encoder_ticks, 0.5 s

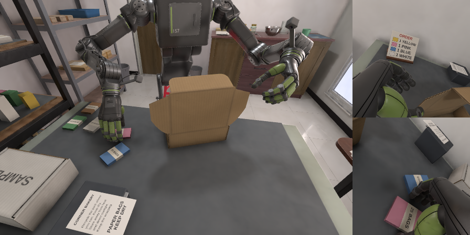R joints 35 58 -44 98 41 -59 40, 528 -350 32, 1 0 -100, 100 -8 1, 69, tips 15 5 125, 21 89 126, 4 89 126, -13 89 121, -28 91 108. L joints 47 28 -25 79 74 -58 38, 632 115 210, -1 -85 -53, -100 -1 3, 40, tips 15 -19 124, 21 -74 125, 4 -74 126, -13 -75 121, -27 -77 109. Torso joints 381. Base. Camera 1009 -226 437, -78 15 -61, 19 98 -1
2441,2710,1551,3166,2511,1380,2503,69,15,5,125,21,89,126,4,89,126,-13,89,121,-28,91,108,2588,2363,1762,2943,2887,1385,2475,40,15,-19,124,21,-74,125,4,-74,126,-13,-75,121,-27,-77,109,381,0,0,2048

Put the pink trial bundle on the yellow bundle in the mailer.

2429,2700,1547,3149,2497,1399,2503,68,15,5,125,22,88,126,4,89,126,-13,89,121,-28,90,108,2589,2361,1762,2941,2887,1385,2474,40,15,-20,124,21,-74,125,4,-75,125,-13,-75,121,-27,-78,109,380,0,0,2048
